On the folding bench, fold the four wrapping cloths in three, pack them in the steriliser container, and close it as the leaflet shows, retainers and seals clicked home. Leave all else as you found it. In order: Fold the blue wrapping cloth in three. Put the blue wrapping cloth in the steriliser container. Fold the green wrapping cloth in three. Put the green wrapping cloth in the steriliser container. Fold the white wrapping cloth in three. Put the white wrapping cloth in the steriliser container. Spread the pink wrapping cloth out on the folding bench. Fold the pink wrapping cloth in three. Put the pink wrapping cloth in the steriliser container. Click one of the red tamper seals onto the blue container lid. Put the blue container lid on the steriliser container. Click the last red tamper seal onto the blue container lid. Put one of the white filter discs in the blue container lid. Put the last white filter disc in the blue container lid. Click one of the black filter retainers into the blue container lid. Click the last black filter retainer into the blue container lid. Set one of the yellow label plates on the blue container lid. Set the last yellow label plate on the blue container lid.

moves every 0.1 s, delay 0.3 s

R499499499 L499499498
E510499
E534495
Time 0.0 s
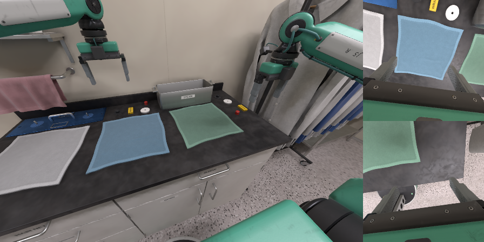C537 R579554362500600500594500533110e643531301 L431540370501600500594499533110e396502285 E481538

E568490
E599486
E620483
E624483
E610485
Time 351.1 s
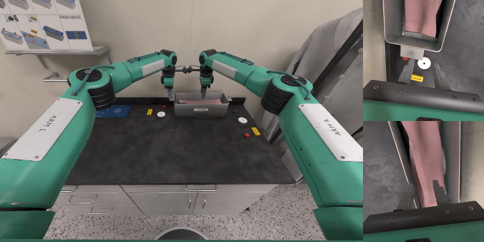C541 R532595423500600510499490600040e579544335 L482594422500600509501509400040e437540335 E500541

hold
hold
hold
hold
hold
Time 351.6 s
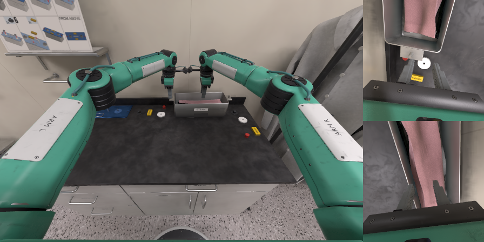C541 R531595423500600510499490600040e577544335 L481594422500600509501509400040e435540335 E500541

R511497490501506501500 L502499499502500500495
R522496482502513502500 L504499500503500500490
R529494478502516502500 L506498501504500500500
R528495478501516502500 L507498501504501500495
R527495479501516502500 L505499501504501500500
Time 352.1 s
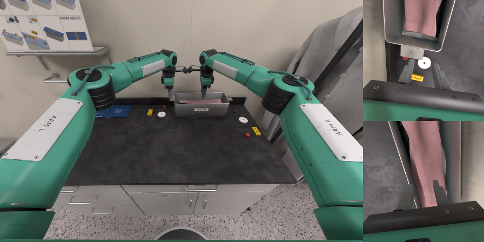C541 R534595420500599511506489599040e586543333 L482594422500599511501511401030e435540335 E500541

R526496479502515502500e533495486 L506499502504500500494
R524498479501515503500 L510500504504500500500
R523500478500516503500 L516501506505500500494
R523502479500516503500 L518502508506500500500
R523502479500516502500 L517502509506500500495
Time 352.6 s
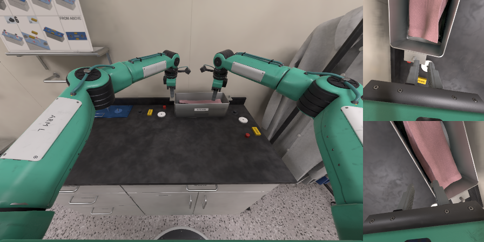C541 R549592410500599515535486593040e607541325 L485594424500598518501518402019e436539335 E500541

R522502478500516502500 L517502509506500500500
R521501479500516502500 L517501508507500499494
R522501479501516503500 L516501508507500499500
R521502479501516503500 L516502507506501500500
R520505479500515503500e519502484 L510508504
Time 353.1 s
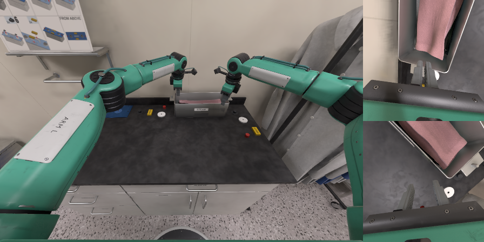C541 R562594399500599515562488578040e622542316 L495595429499596528500528404000e445542335 E500541

R518508481500515502500 L503513501502500500500
R517509482500516502500 L498516500
R516509482500516503500 L498516499e505509500
R518509482500516503500 L499516498
R519509481500516503500 L500515498501500500500
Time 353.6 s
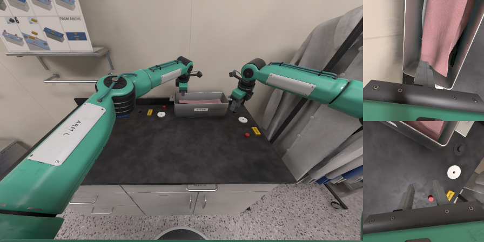C541 R573597389500599517582491556040e633544306 L501600433500594535500535406000e450546335 E500541

R518509481501516503500 L500516498
R516508483501514502500 L499515499
R509505489500509501500 L499509499
hold
hold
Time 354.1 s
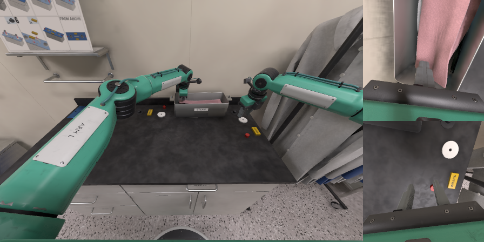C541 R583603379500598518596495529040e643548296 L501609433499593535500535407000e450550336 E500541

R499498499
hold
hold
R498498500 L498498498
L497498498
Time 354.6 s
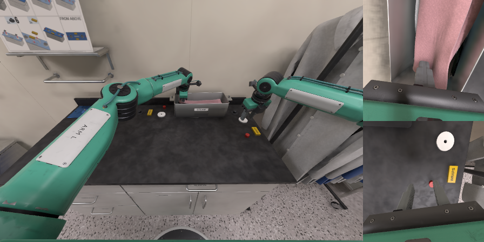C541 R585604378500598517597496524040e643548295 L501611433499594535500535406000e450551336 E500541

hold
hold
R499499499
hold
L499499496499500499500
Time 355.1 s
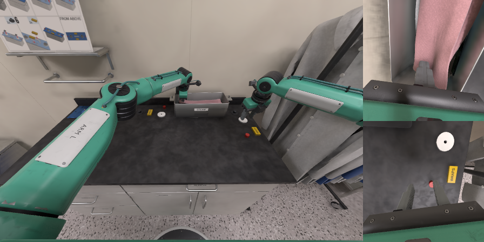C541 R585604378500598517597496524040e643548295 L501611433499593535500535407000e450551336 E500541

L499501492497500499500
L498502489495500500500
L498502488495500500500
L498502489495500500500
L498501489494500500500
L499501489494500500500
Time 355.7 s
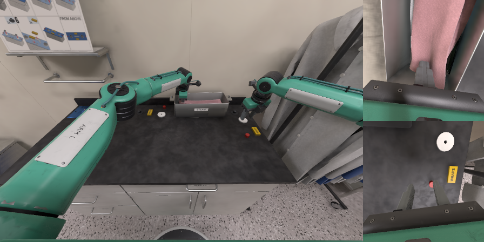C541 R585604378500598517597496524040e643548295 L501612430500595530500530405000e449551336 E500541

L499501489494500500500
L498501489495500500500
L499501490496500500500
L499500492496500500500
L499501493496500500500
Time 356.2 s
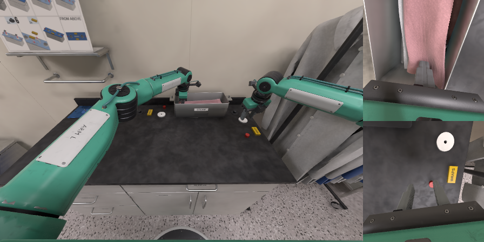C541 R585604378500598517597496524040e643548295 L500613425500598520500520402000e450552336 E500541

L499501493
L498500495499500500500
hold
hold
hold
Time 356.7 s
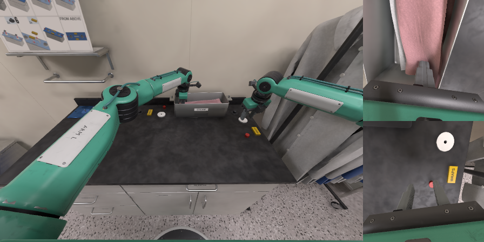C541 R585604378500598517597496524040e643548295 L500614423500599515500515401000e450552336 E500541

L499499498
L499498498
L499493498
L499487499
L498484499
L498484499
L495480499e503489498
